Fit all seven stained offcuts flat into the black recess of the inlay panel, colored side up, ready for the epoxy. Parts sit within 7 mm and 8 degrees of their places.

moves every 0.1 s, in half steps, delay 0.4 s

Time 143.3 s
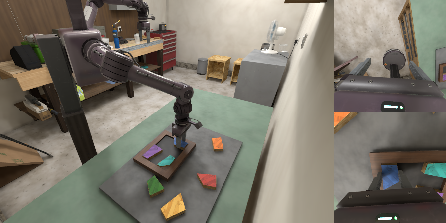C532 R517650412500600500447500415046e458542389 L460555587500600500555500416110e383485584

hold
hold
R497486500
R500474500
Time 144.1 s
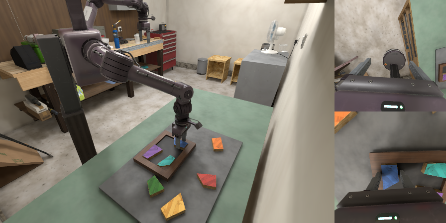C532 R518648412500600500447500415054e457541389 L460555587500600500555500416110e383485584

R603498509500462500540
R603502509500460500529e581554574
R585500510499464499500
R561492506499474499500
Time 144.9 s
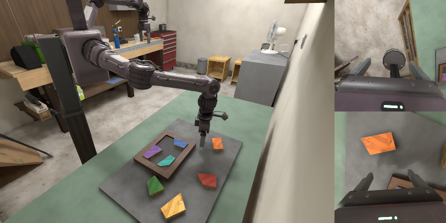C532 R548644415499600500484500401100e479556408 L461555587500600500555500416110e382485584

R526510505500490500500e541510599
R517504503499494499500e525512577
R518490498499492496500e515514559
R518490498499492496500
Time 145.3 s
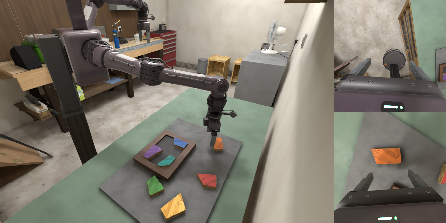C532 R557644415499600501497501400100e489556425 L460554587500600500555500416110e382485584

R513498501499494499500
R504504501499494501500
R497508500e499504501
R494508500e499500496
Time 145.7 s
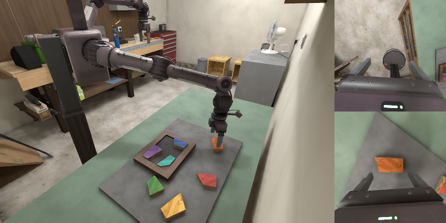C532 R564645416501600500504500400100e492558438 L460555587500600500555500416110e382485584

R494502500
hold
hold
hold
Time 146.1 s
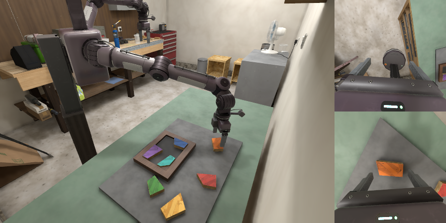C532 R566646416500600500508500400100e492559439 L460555587500600500555500416110e382485584

hold
R492496500
R489496500
R489496503
hold
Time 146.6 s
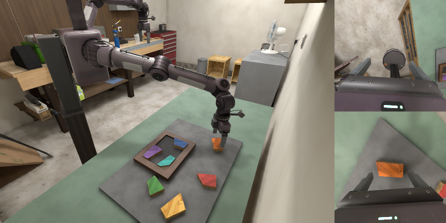C532 R566647416500600500507500400100e492559438 L460555587500600500555500416110e382485584

hold
hold
R492506500
R490518499
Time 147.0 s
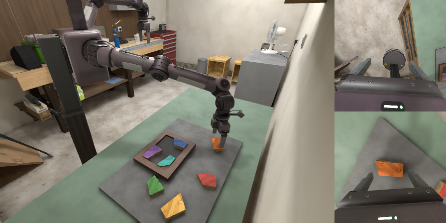C532 R566647416500600500507500400100e492558437 L460555587500600500555500416110e382485584

R493526499
R494526500500500500479
R493518501
R493508501
R494502503
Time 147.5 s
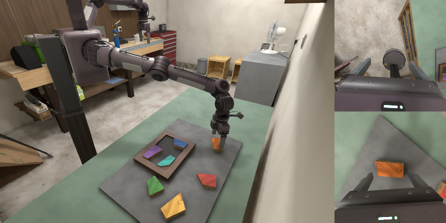C532 R565649416500600500507500400100e492559437 L460555587500600500555500416110e382485584

hold
hold
R493500501500500500492
hold
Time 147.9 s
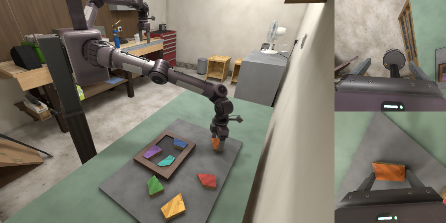C532 R565654415500600500507500400085e492563439 L460555587500600500555500416110e382485584

hold
R494478503
R493454501
R492438500501502499500
R484440499500510500500
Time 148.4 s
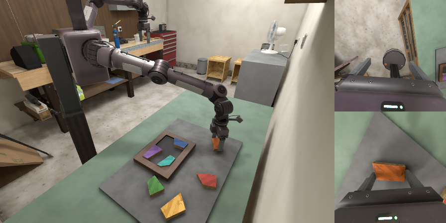C532 R565654415500600500507500400084e492563439 L460555587500600500555500416110e382485584

R467460493500532500500e492462451
R453484488500556500500e472464414
R442492482500578500500e458472400
R433496480500592500500
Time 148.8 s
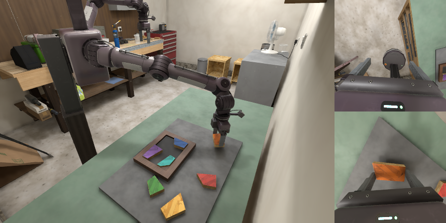C532 R565643415500600500504500400084e492555435 L460555587500600500555500416110e382485584

R429496481501598499500
R429496481503600500500
R429496481501600501500
R432498481500600500500
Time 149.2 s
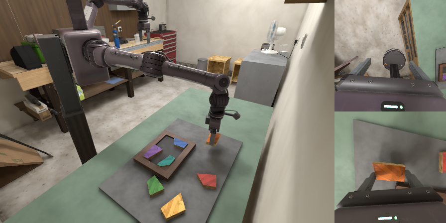C532 R556641412500600499458499409084e486549418 L460554586500600500555500416110e382485584

R433498480500600500500
R432498478501602501500
R430498477501602501500
R430498477500600500500
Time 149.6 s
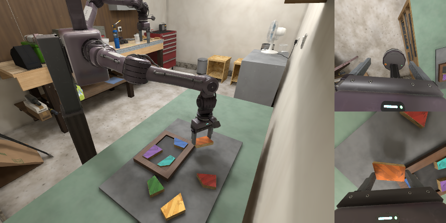C532 R539641406501600500404500473084e469548397 L460555587500600500555500416110e382485584

R432498478500600500500e443504470 Le508502497
R432498478500602500500
R432498481501602499500e443494478 Le507502499
R432498478500600500500e445484479
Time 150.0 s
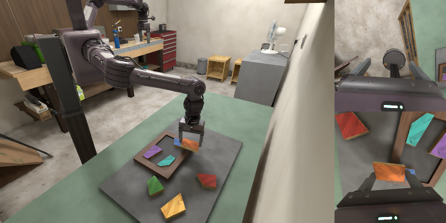C532 R526641402500600500408500539084e459547390 L460555587500600500555500416110e383485584

R432498478501600501500e447478485
R432498478501600499500
R435498478500598500500
R439498480500592500500
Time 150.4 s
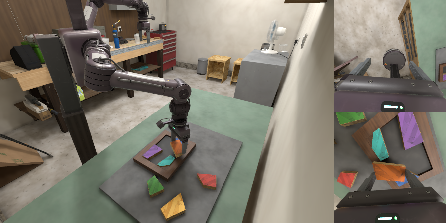C532 R509641396500600499471501596084e442545382 L460555587500600500555500416110e383485584

R452504484500572500500
R466510489500548500500e475510497
R482510496500524500500
R494510500
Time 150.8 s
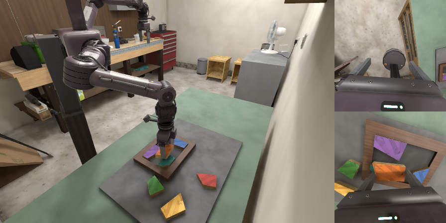C532 R497641392500600500536500593084e431543380 L460555587500600500555500416110e383485584

hold
R497500500500500500500
hold
hold
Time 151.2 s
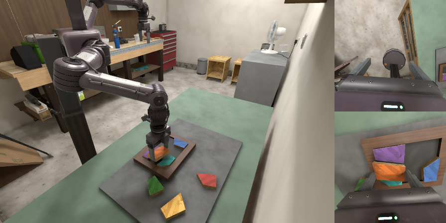C532 R491644390500600500563500578084e424545379 L460555587500600500555500416110e383485584

hold
R499498501
hold
hold
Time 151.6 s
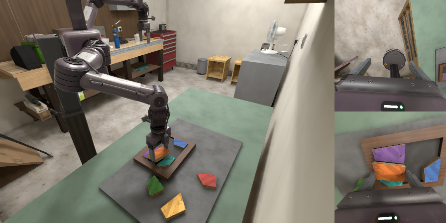C532 R491644390500600500563500578084e424545379 L460555587500600500555500416110e383485584

hold
hold
R499498501
R500498500
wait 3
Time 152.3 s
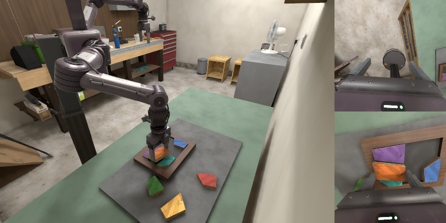C532 R491644390500600500563500578084e425545379 L460555587500600500555500416110e383485584

R499500501
R501504501501502499500
R501506501
R499506501
R499506501
R499506501
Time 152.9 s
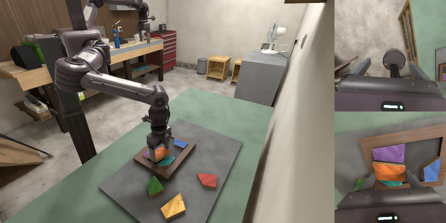C532 R492644390500600500563500578084e425545379 L460555587500600500555500416110e383485584

R499506501
R499508501
R499508501
R497506500
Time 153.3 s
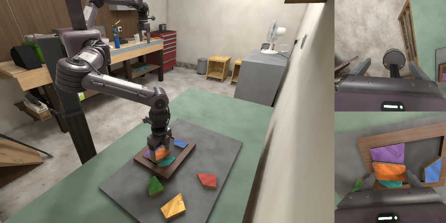C532 R492646390500600500564500577084e426545379 L460555587500600500555500416110e383485584

R494506497
R493506499
R494504500500500500510
R497500500500500500508
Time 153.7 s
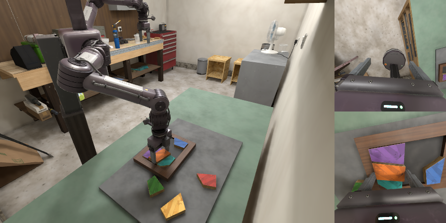C532 R492648390500600500564500577084e427545379 L460555587500600500555500416110e383485584

hold
hold
hold
R497498500
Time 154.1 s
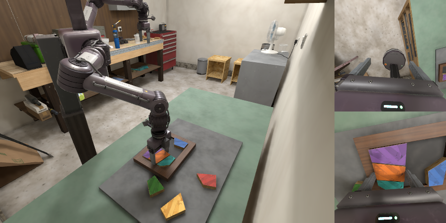C532 R492650390500600500564500577084e427545379 L460555587500600500555500416110e383485584

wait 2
R497486500
R499474499
R503470497
R514472491500494500478
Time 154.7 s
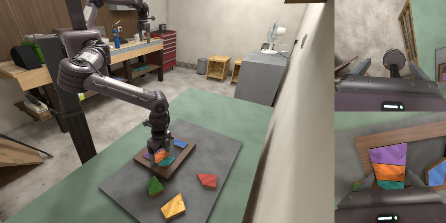C532 R492650390500600500564500577092e427545379 L460555587500600500555500416110e383485584

R541482475500486500500
R567492460500480500500e564506506
R587496448500474500500e584508515
R597498444499470499500e598504526
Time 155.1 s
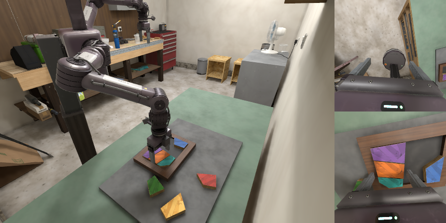C532 R493645389500600501563500577092e427544379 L460555587500600500555500416110e383485584

R597498444497468500500e608508538
R591496444497470500500
R573498454499476499500
R555500464499482499500
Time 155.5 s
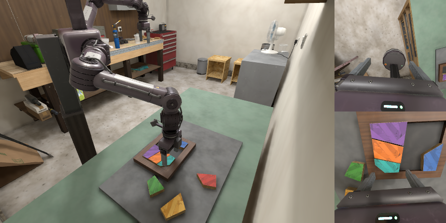C532 R509644379500600501549499587073e444545383 L460555587500600500555500416110e383485584

R545502468499484499500
R543504470500486500500e593540591
R541506470499490499500e586560601
R541500478497490497500
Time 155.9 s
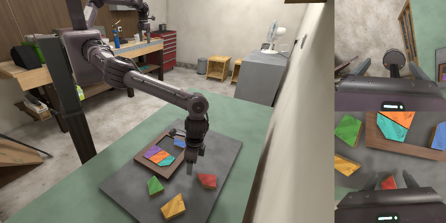C532 R527643369500600501532499595070e461547391 L460555587500600500555500416110e383485585

R517506491499492499500
R500506500
hold
hold
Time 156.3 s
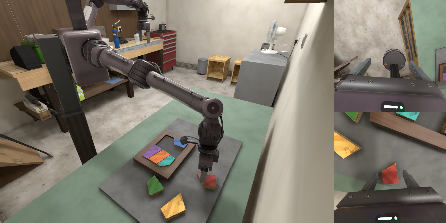C532 R537645362500600501521499598070e479556408 L460554587500600500555500416110e383485585

hold
hold
hold
hold
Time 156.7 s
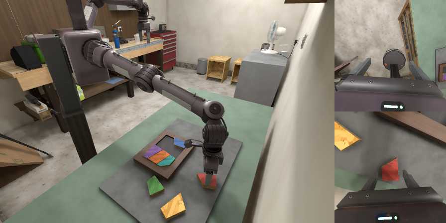C532 R540646361500600501518499598070e481561412 L460554587500600500555500416110e382485585

R492496503
hold
hold
hold
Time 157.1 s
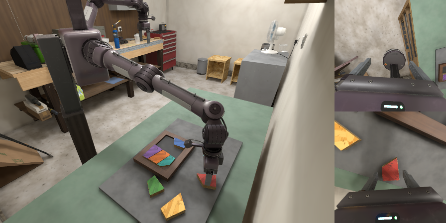C532 R540647361500600500518500598070e481561413 L460555587500600500555500416110e383485585

R494508503
R494518503
R494524503500502500500
R494526503500502500478
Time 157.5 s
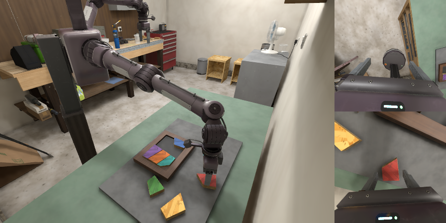C532 R540646361500600500518500598070e481560412 L460554587500600500555500416110e383485585

R494520503
R496510501
hold
hold
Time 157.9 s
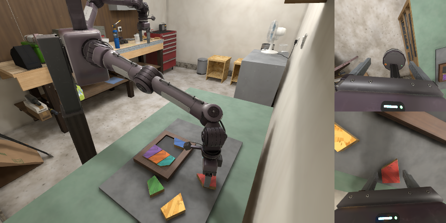C532 R540651361500600500519500598070e480563412 L460555587500600500555500416110e383485585

hold
R496476501499500499492e503484497
R494452503e504472496
R492440506500496500500e507470499
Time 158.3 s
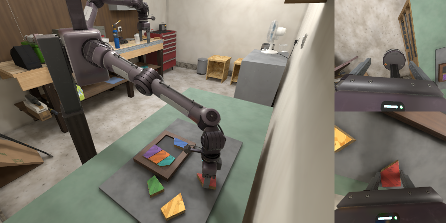C532 R540654361500600500519500598055e480564412 L460555587500600500555500416110e383485585

R490444510500490500500e503470497
R480464520500476500500e484460470
R472486534501458501500
R467492548501442501500
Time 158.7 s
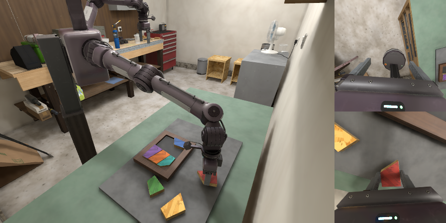C532 R540646361500600500517500598055e480559411 L460555587500600500555500416110e383485585

R461494557500426500500
R460494564500416500500
R457496573500408500500
R453498577500402500500
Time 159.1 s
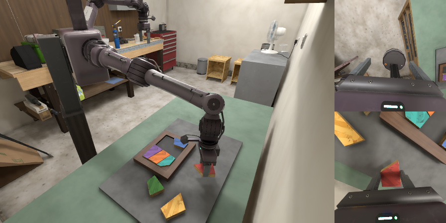C532 R535642368500600500487500599055e471549399 L460555587500600500555500416110e383485585

R450498577500400500500
R450498577501398501500
R451500576501398501500
R451500576500398500500
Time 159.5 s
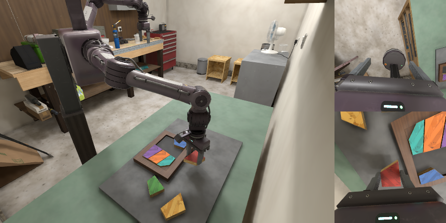C532 R528641381500600500433501574055e459548390 L460555587500600500555500416110e383485585

R453498577500400500500
R451498576501400501500
R453498571500402500500e490496496
R457500567500410500500e496502499
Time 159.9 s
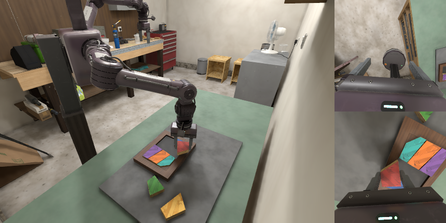C532 R516641399500600500400500495055e448545384 L460555587500600500555500416110e383485584

R467504551500432500500
R476508533500454500500
R489510517500476500500
R494510506
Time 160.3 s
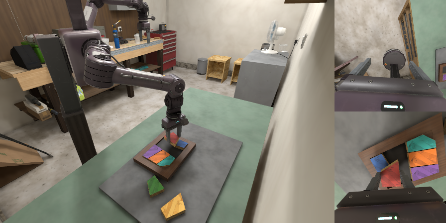C532 R507641414501600500424500435055e445544384 L460555587500600500555500416110e383485584

R497506500
hold
hold
hold
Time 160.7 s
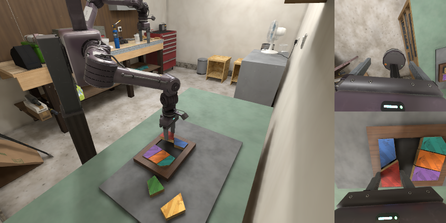C532 R503644420500600500447500415055e446544384 L460555587500600500555500416110e383485584

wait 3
R500498500
R501498499
hold
hold
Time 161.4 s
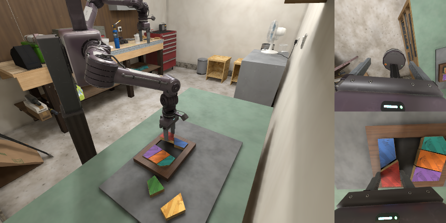C532 R503644420500600500447500415055e446544384 L460555587500600500555500416110e383485584

hold
R496500501
R494504500500498500500
R494506500
R497506500
R499506499
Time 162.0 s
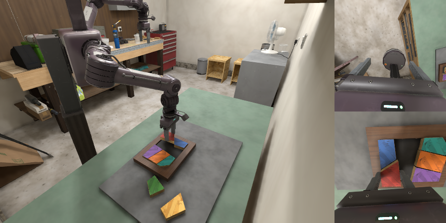C532 R504644420500600500447500415055e447544384 L460555587500600500555500416110e383485584

R499506499
R500506500
R499508501
R496508501
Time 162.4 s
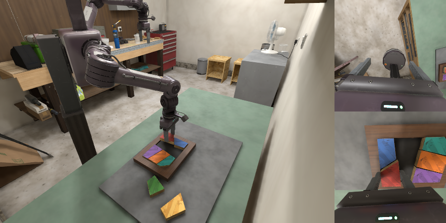C532 R503646420500600500447500415055e447544384 L460555587500600500555500416110e383485584

R497506503
R499506504
R497506506500500500510
R499504504500500500508
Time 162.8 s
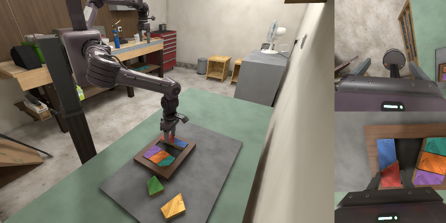C532 R503648419500600500447500415055e448544385 L460555587500600500555500416110e383485584

hold
hold
hold
hold
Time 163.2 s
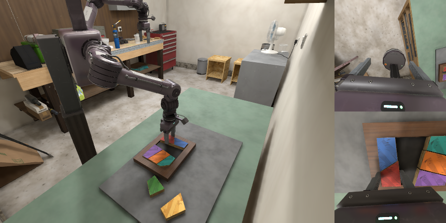C532 R503650420500600500447500415055e449544385 L460555587500600500555500416110e383485584

hold
hold
R497486500
R496474499
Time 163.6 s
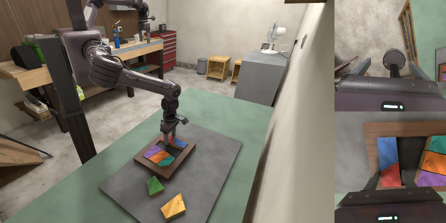C532 R504650420500600500447500415063e449544385 L460555587500600500555500416110e383485584

R497468492500502500500
R497470477500504500536
R498480448500510500500e476500490
R499492415500518500500e470500490
R499498390500524500500e466494489
